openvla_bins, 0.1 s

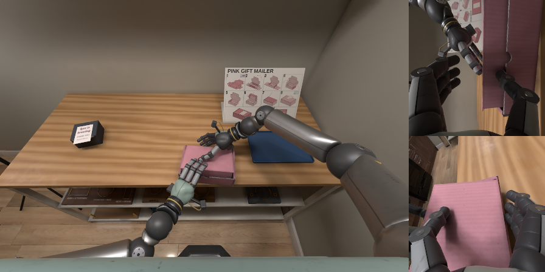R -10 66 754, -83 45 33, 5 -53 85, 99, tips 0 -59 145, 23 58 147, 0 58 147, -23 59 147. L -23 135 657, 47 -56 68, -8 74 66, 64, tips 0 43 145, 23 -38 147, 0 -38 146, -23 -38 146. Base. Camera 725, 0 -63 -78

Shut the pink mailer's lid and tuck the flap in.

128 128 128 128 128 128 207 128 127 128 128 128 128 128 128 128 128 128 128 128 128 128 128 128 128 121 128 128 128 128 128 128 128 128 128 128 128 128 128 128 128
